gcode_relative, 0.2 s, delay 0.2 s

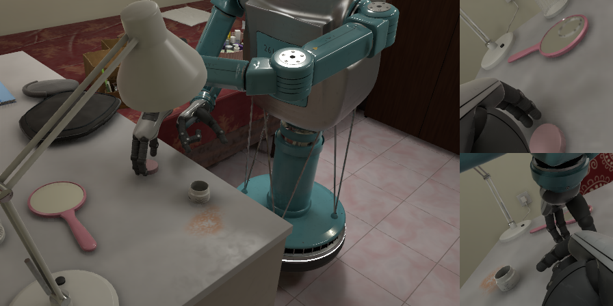R 548 92 52, 24 91 -35, 97 -26 0, 55, tips 15 -1 124, 15 95 125, 6 44 74. L 669 26 23, 0 0 -100, -85 -53 0, 64, tips 15 -8 124, 21 -87 125, 4 -87 125. Camera 1179 747 609, -62 -57 -54, -70 71 7

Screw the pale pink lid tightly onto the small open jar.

T2 G91 G1 X0.2 Y-0.1 Z-0.3 A0.0 B0.0 C0.0 S59.4
T2 M100 (thumb) 0.0 3.7 0.1
T2 M100 (index) 0.0 -1.5 0.0
